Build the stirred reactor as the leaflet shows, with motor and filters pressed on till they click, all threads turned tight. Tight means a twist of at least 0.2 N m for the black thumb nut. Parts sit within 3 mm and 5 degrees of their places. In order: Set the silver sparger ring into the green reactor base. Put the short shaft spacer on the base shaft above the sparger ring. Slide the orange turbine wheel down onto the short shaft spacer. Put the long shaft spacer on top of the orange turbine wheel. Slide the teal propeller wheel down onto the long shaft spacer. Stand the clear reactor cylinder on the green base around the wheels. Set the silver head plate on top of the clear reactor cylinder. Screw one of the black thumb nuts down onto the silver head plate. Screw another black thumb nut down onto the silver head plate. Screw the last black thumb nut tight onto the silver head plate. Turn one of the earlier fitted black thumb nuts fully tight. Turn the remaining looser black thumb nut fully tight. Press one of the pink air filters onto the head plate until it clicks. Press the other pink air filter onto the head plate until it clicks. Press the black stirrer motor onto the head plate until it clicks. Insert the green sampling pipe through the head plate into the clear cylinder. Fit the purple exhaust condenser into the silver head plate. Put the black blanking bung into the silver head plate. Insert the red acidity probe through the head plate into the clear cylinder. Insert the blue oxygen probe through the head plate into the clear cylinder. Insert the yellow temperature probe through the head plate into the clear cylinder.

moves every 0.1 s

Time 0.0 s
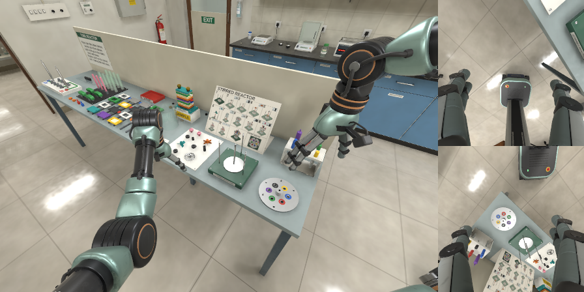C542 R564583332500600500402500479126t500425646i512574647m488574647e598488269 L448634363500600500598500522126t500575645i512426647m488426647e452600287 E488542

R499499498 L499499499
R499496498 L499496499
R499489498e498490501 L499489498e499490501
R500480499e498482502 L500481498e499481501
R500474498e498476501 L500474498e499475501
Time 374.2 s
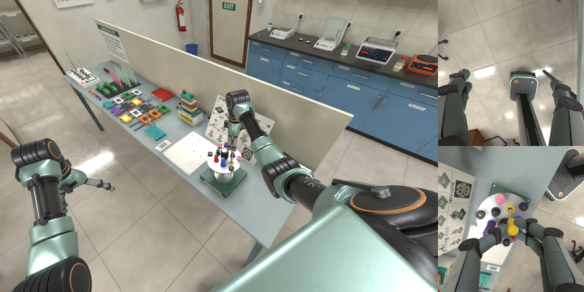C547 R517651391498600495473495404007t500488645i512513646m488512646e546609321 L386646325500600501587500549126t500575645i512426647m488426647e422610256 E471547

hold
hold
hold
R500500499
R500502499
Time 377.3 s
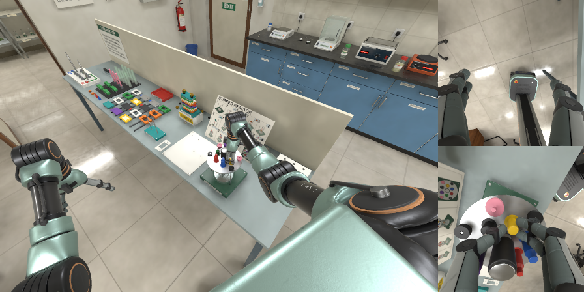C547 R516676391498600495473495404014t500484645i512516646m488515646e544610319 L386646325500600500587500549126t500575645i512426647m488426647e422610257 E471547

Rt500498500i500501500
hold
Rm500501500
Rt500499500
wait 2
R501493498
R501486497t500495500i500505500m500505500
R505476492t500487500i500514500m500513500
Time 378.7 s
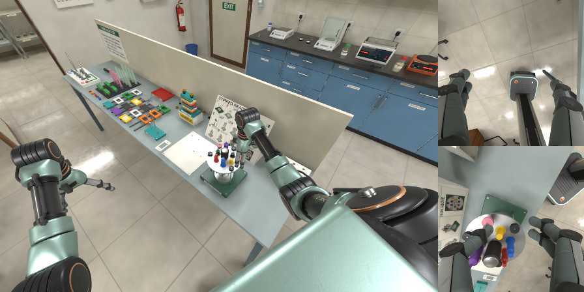C547 R528661378499600498473498404058t500462645i512537646m488537646e562618308 L386646325500600500587500549126t500575645i512426647m488426647e422610257 E471547

R534483459501501500500
R533484460
R530485463500500499500
R527487468
R519490476500500500500
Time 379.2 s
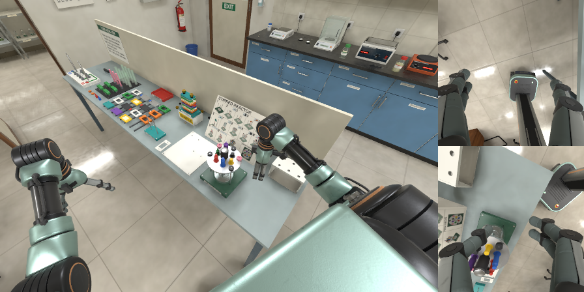C547 R543653359500600500472500404059t500461645i512537646m488537646e592611298 L386646325500600500587500549126t500575645i512426647m488426647e422609257 E471547

R511494484
R505497492500500500500
hold
hold
hold
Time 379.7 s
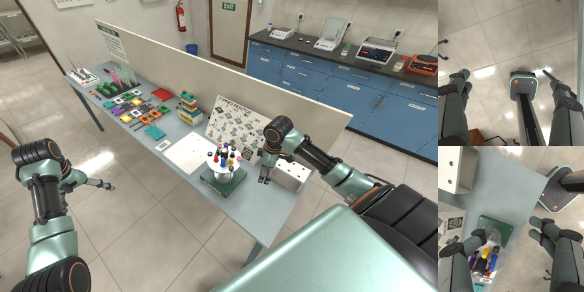C547 R547652355500600500473500404059t500461645i512537646m488537646e600606297 L386646325500600500587500549126t500575645i512426647m488426647e422609257 E471547

hold
hold
hold
hold
hold
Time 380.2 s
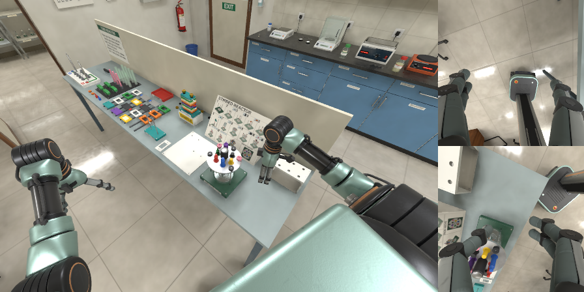C547 R546652355500600500473500404059t500461645i512537646m488537646e600606297 L386646325500600500587500549126t500575645i512426647m488426647e422609257 E471547

hold
hold
hold
hold
hold
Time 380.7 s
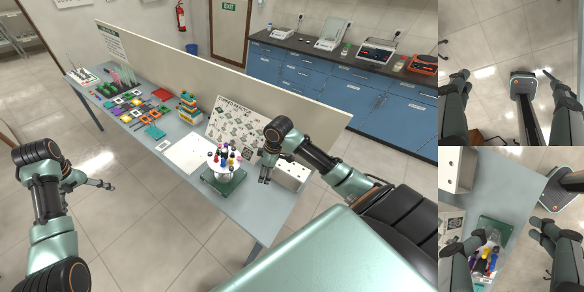C547 R546652355500600500473500404059t500461645i512537646m488537646e600606297 L386646325500600500587500549126t500575645i512426647m488426647e422609257 E471547

done
